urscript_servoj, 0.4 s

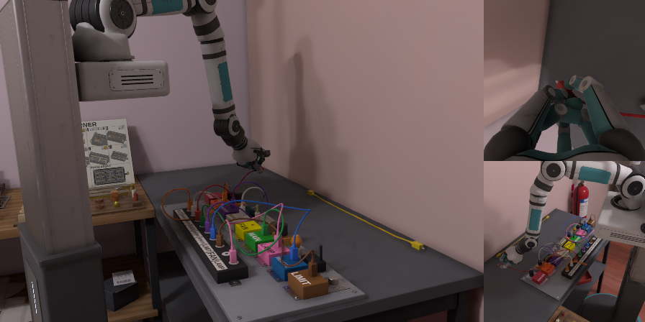R joints -23 71 98 2 -34 -120, 658 249 99, 67 26 -70, -64 68 -35, 16, tips 0 11 131, 13 -4 146, -14 -19 85, -8 10 146, 15 8 111. Torso joints 937. Base. Camera -277 -1054 445, 54 82 -19, 83 -56 -4
servoj([-0.4022, 1.2320, 1.7047, 0.0415, -0.5915, -2.1012])
rq_move(230)
set_thumb([0.000, 0.011, 0.131])
set_index([0.013, -0.004, 0.146])
set_middle([-0.014, -0.019, 0.085])
set_ring([-0.008, 0.010, 0.146])
set_little([0.015, 0.008, 0.111])
set_torso([0.937])
set_base([0.000, 0.000, 0.0000])

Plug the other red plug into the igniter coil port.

servoj([-0.4871, 1.1603, 1.8017, 0.3628, -0.6656, -1.7887])
rq_move(235)
set_thumb([0.000, 0.018, 0.123])
set_index([0.006, 0.001, 0.142])
set_middle([-0.013, -0.017, 0.093])
set_ring([0.000, 0.004, 0.140])
set_little([0.019, 0.006, 0.103])
set_base([0.000, 0.000, -0.0002])
